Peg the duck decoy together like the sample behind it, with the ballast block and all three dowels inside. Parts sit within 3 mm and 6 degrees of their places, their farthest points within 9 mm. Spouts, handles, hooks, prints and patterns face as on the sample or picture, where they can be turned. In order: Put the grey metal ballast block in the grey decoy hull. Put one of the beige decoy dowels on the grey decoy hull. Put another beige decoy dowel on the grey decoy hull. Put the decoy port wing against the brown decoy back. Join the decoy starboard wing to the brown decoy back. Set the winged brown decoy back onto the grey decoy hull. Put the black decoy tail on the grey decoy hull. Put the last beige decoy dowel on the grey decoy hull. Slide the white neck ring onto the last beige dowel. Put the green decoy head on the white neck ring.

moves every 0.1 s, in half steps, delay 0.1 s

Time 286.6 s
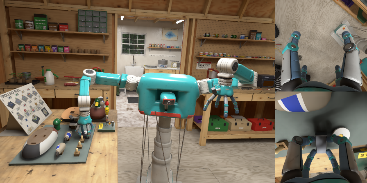C513 R420629507500600500577500564044t500471622i528500622m500528622r472500622e410548574 L599562455499600499401499515126t500573623i573500623m500427623r427500623e653532499

R500502503m500501500
R500506503500498500500
Rm500501500
hold
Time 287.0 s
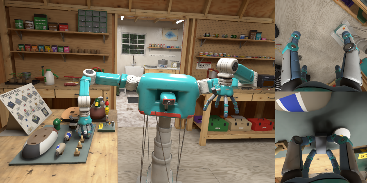C513 R420630507500600500576500565046t500470622i529500622m500530622r471500622e410549574 L599562455499600499401499515126t500573623i573500623m500427623r427500623e653532499

Rt500498501i503500501m500501501r498500501
Ri502500501m500497501
hold
R502498501m500495500
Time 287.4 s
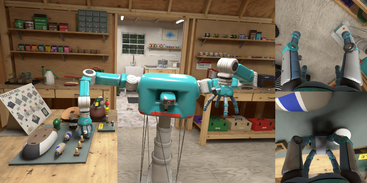C513 R420630507500600500576500565048t500469623i531500623m500530623r469500623e410549573 L599562455499600499401499515126t500573623i573500623m500427623r427500623e653532499

Rm500497500
Rt500515495i479500492m500479491r521500492
Rt500528487i462500479m500463477r538500478
Rt500534479i457500468m500456464r545500466
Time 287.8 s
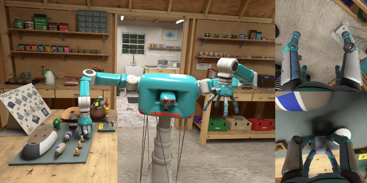C513 R420630507500600500576500565042t500470623i528500622m500526623r471500623e410549573 L599562455499600499401499515126t500573623i573500623m500427623r427500623e653532499

Rt500531481i460500470m500457466r543500468
hold
hold
Rt500530482
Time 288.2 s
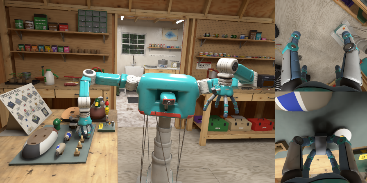C513 R420631507500600500576500565038t500473621i525500621m500525622r472500622e410549573 L599562455499600499401499515126t500573623i573500623m500427623r427500623e653532499

hold
hold
R502494501
hold
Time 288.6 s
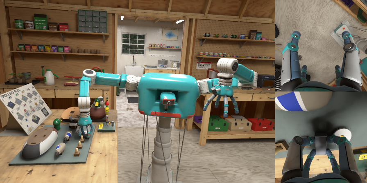C513 R420631507500600500576500565038t500473621i525500621m500525622r472500622e410549573 L599562455499600499401499515126t500573623i573500623m500427623r427500623e653532499

hold
R500492500
R502476501
R499456504
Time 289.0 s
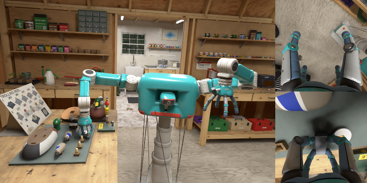C513 R420631507500600501576500565038t500473621i525500621m500525622r472500622e410549573 L599562455499600499401499515126t500573623i573500623m500427623r427500623e653532499

R489446522500504500500
R477444543498510499500
R466452563498522499500
R458460575500532500500i460501470r543501468
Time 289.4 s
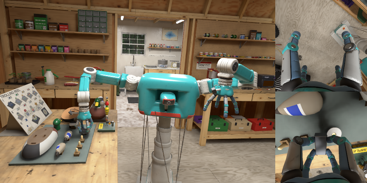C513 R417620513501600500580500561038t500473621i525500621m500525622r472500622e410542584 L599563455499600499401499515126t500573623i573500623m500427623r427500623e653532499

R455470582500534500500i460501470m499457465r543501468
R455476585500534500500i460501470m499457465r543501468
R454482586500536500500i460502470m499457465r543501468
R454484584500536500500i460502470m499457465r543502468
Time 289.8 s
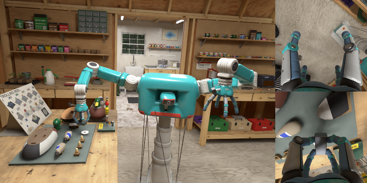C513 R407615530500600500592500539038t500473621i525500621m500525622r472500622e413534600 L599562455499600499401499515126t500573623i573500623m500427623r427500623e653532499

R454488584500536500500i460502470m499457465r543502468
R454492584500536500500i460502470m499457465r543502468
R455494585500536500500i460502470m499457465r543502468
R454496586500534500500i460502470m499457465r543502468e524482546
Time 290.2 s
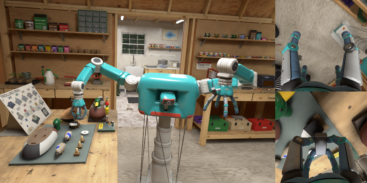C513 R398614546500600499599500516038t500473621i525500621m500525622r472500622e417528609 L599562455499600499401499515126t500573623i573500623m500427623r427500623e653532499

R452498585500534500500i460502470m499457465r543502468
R452500582500536500500i460502470m499457465r543502468
R454500584501536498500i460502470m499457465r543502468
R454500584501534498500i460502470m499457465r543502468
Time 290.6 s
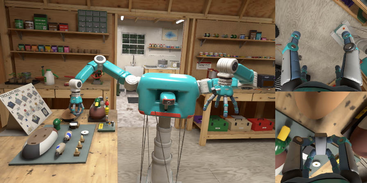C513 R388614564500600499599500489038t500473621i525500621m500525622r473500622e422525617 L599562455499600499401499515126t500573623i573500623m500427623r427500623e653532499

R454502584500534500500i460502470m499457465r543502468
R454506584500536500500i460502470m499457465r543502468
R454506586500536500500i460502470m499457465r543502468e504506514
R454508584500534500500i460503470m499457465r543502468e501510511
